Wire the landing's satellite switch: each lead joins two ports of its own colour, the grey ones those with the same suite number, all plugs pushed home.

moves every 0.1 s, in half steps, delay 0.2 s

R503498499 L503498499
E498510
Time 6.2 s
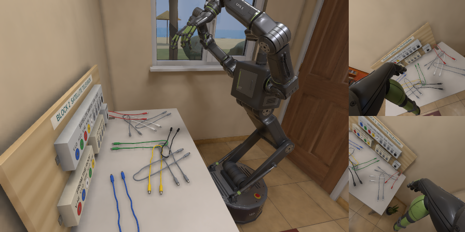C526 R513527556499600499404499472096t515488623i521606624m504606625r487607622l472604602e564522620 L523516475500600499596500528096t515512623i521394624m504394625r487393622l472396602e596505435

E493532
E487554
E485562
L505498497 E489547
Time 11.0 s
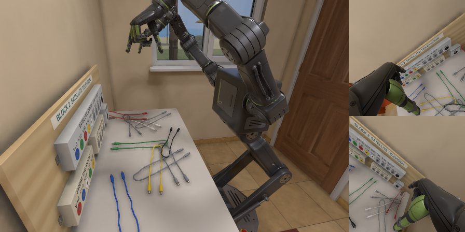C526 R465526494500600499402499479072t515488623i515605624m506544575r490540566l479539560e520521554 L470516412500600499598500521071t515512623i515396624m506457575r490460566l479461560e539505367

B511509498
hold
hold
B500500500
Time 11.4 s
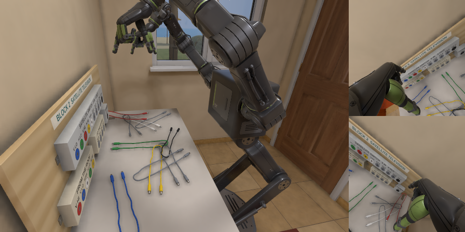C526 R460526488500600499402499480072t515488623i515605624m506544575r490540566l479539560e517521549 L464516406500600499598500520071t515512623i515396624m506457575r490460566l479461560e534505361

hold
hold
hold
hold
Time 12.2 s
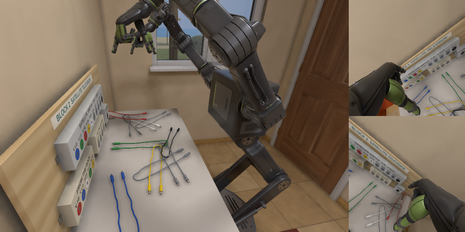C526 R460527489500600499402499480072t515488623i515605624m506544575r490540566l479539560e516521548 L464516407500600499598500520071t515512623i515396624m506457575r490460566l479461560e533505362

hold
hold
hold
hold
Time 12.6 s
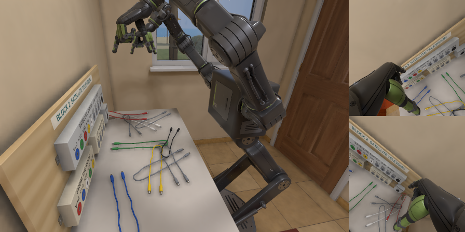C526 R460527489500600499402499480072t515488623i515605624m506544575r490540566l479539560e516521548 L464516407500600499598500520071t515512623i515396624m506457575r490460566l479461560e533505362

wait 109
L500526492504498501500t500490501i500511501
L495558485508496502500t500488501i500512501
L488582477510494502500t500487501i500512500
L485594474512494502500t500490497i500510490e496544440
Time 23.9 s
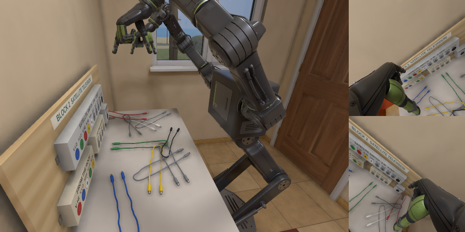C526 R461527489499600499402499480072t515488623i515605624m506544575r490540566l479539560e516521548 L463520406500600501598500521063t515507624i515402626m506457575r490460566l479461560e533508357

L486602477514494503500t500489491i500512484e498548440
L488602477513494505500t501487483i501511484e499552445
L486604477513494505500t500490485i501510490e498556449
L486602477514492503500t500489490i501510497e500556453
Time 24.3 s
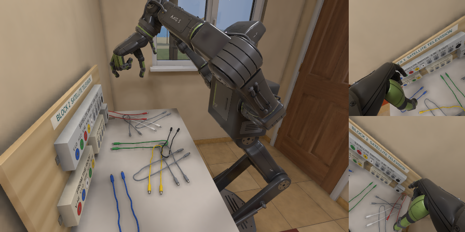C526 R460527489500600499402499480072t515488623i515605624m506544575r490540566l479539560e516522548 L460542401497599510597500525038t516491619i515419614m506457575r490460566l479461560e532519344

L486604477514492503500t500489496i501511499e501556457
L484604476513494505500t502490499i501505500e502556462
L485604474513494505500t502491500i501505500
L487604475513492505500t500497498i501507497m500500499r500500499l500499499
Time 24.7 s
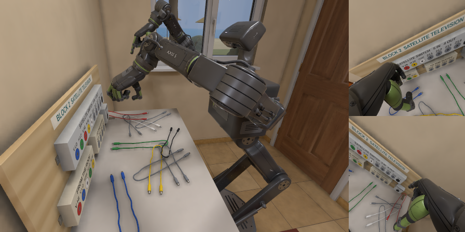C526 R460527489500600499402499480072t515488623i515605624m506544575r490540566l479539560e516522548 L456565397494598520595500530018t516478606i517432608m506457575r490460566l479461560e532531334

L487604475513492507500t499503500i500503500m500500499l500499500
L484604476513494507500t500501500m500499500e505556477
L484604476513494505500t501498501m500500501l500500501
L486602477511492504500
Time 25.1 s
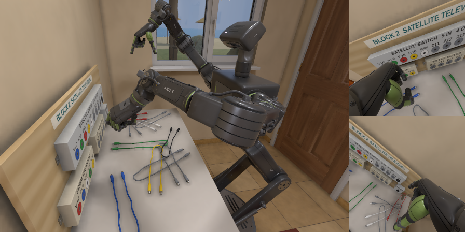C526 R460527489500600499402499480072t515488623i515605624m506544575r490540566l479539560e516522548 L452589392489595530594500535012t517474606i518436607m506457574r490460566l479461559e533545328

L485602474511492506500t501491497i502510496m500500499r500499499l500500499
L485600474513494507500t500499500i500501500m500499500r500500501l500501500
L485594474511494506500i500498500m500499500r500500501e504556493
L485586474509494506500m500500501r500500501e500548500
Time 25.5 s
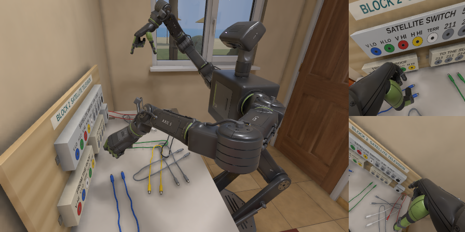C526 R460526489500600499402499480072t515488623i515605624m506544575r490540566l479539560e516522548 L448612387484591538592500540005t518468605i518440606m506457574r490460565l479461559e534559324

L486572477509494506500e500542502
L490556481507494504500e502536500
L494526489
hold
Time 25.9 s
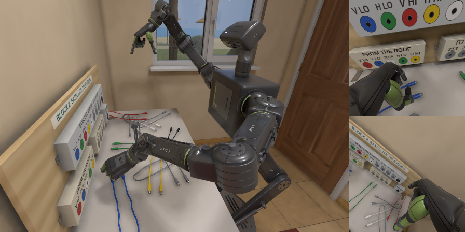C526 R460526489499600499402499480072t515488623i515605624m506544575r490540566l479539560e516521549 L444630382479587544590500543010t518471606i518435607m506456575r490460566l478461560e534568324

hold
hold
L500498500l500499500
hold
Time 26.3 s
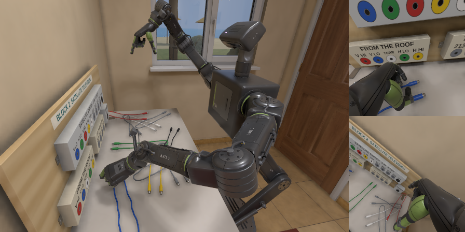C526 R461526489499600499402499480072t515488623i515605624m506544575r490540566l479539560e516522548 L444632382478587544590500544010t518471606i518435607m506456575r490460566l478461560e534569324

hold
hold
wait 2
L491512506500504500500
L481524512500506500500
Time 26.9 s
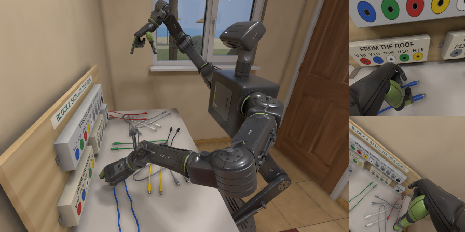C526 R460527489500600499402499480072t515488623i515605624m506544575r490540566l479539560e516522548 L443632382478587544590500544010t518471606i518435607m506456575r490460566l478461560e534569324

L483530511
L491528506502502502500
L498526502
L502522500
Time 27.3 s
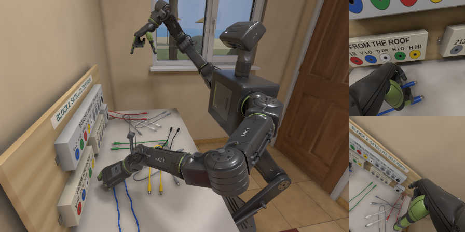C526 R460527489500600499402499480072t515488623i515605624m506544575r490540566l479539560e516522548 L440638384479587545591500541010t518471606i518435607m506456575r490460566l478461560e531573327

L502512500
hold
L502510500498500500500
Lt498500500
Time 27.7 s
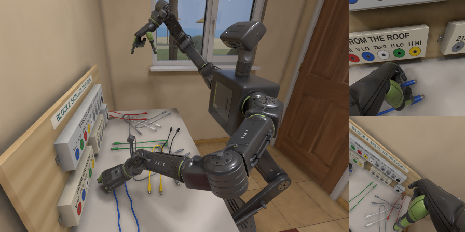C526 R461526489499600499402499480072t515488623i515605624m506544575r490540566l479539560e516522548 L440640384479586546591500541010t519471606i518435607m506456575r490460566l478461560e531574328

Lt498499500i500501500
Lt498495500i500504500
hold
Li500504500
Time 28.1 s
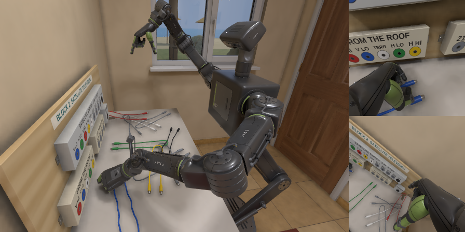C526 R460527489500600499402499480072t515488623i515605624m506544575r490540566l479539560e516522548 L439640384480586546591500541008t519470606i518436607m506456575r490460566l478461560e531574328

Lt499498500i501505500
hold
Lt499504500i501505500
Lt499503500i499500500
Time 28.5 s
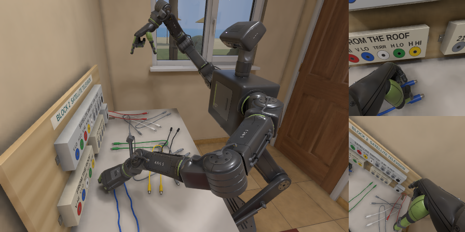C526 R460527489500600499402499480072t515488623i515605624m506544575r490540566l479539560e516522548 L439640384480586546591500541001t519465606i519441608m506456574r490460566l478461560e531574328

Lt499495498i500506497m500500498r500500498l501500499
Lt500487494i502512492m500500497r500500497l501500497
Lt501482491i504516489m500500497
Li503516490m500500497r500500497
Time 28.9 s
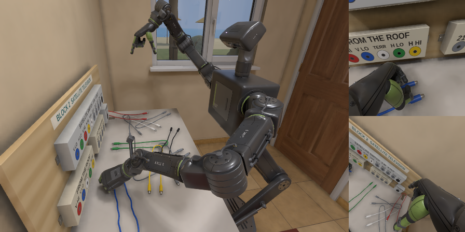C526 R461526489499600499402499480072t515488623i515605624m506544575r490540566l479539560e516522548 L439641384479586546591500541001t519466606i519443607m506456573r490460565l479461559e531574328

Li500513493m500500497r500500497l501500498
Lt501490496i501507499m500500497l501500498
Lt500494498i501504500m500500497r500500497l500500498
Lt499497500i500502501m500500497l500500498
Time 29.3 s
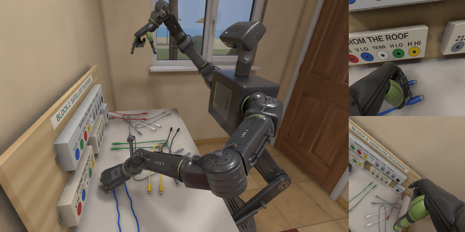C526 R460526489499600499402499480072t515488623i515605624m506544575r490540566l479539560e516522548 L439640384479586546591501541000t519460603i520450604m506456569r490460561l479460555e531574328

Lt499499501i500501502r500499499l500499499
L504498499t499500501i499500502m500500501l500499500
L504474499501496496500m500500502r500499502l500500501
L505450497504484493500t500497499i500501501m500500503l500500502e501468494
